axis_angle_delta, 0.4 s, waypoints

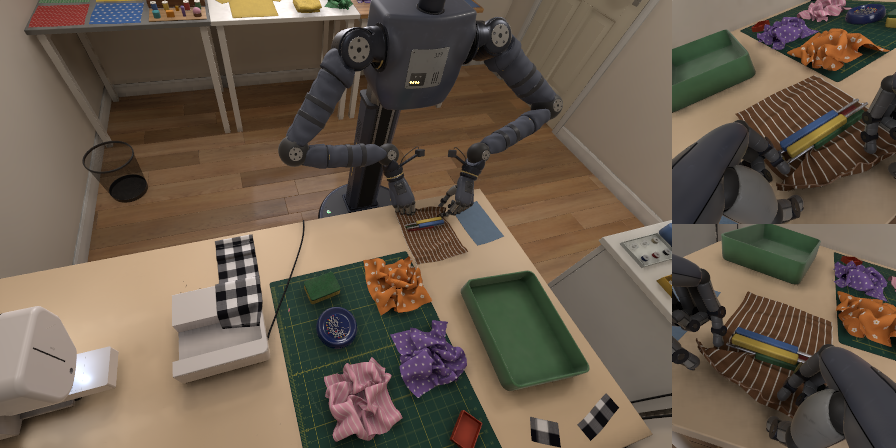R 341 -40 766, 3 39 -92, 100 -9 0, 9, tips 15 30 124, 15 64 125, 6 44 75, -10 40 66, -21 39 60. L 378 71 776, -9 -38 -92, -97 24 0, 14, tips 15 -26 125, 15 -67 126, 6 -43 74, -10 -41 66, -21 -39 60. Base. Camera 954 -574 1677, -54 23 -81, 28 96 8

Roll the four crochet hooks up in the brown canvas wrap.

right position: 0.2 0.0 -0.2; gripper: 0.0; thumb: 0.0 0.7 0.0; index: 0.1 -0.8 0.0; middle: 0.0 0.0 -0.1; ring: 0.0 0.0 -0.1; little: 0.0 0.0 0.0
left position: 0.0 0.0 0.0; gripper: 0.1; thumb: 0.0 -1.0 0.0; index: 0.1 0.9 0.0; middle: 0.0 0.0 0.0; ring: 0.0 0.0 0.0; little: 0.0 0.0 0.0
base: 0.0 0.0 0.0
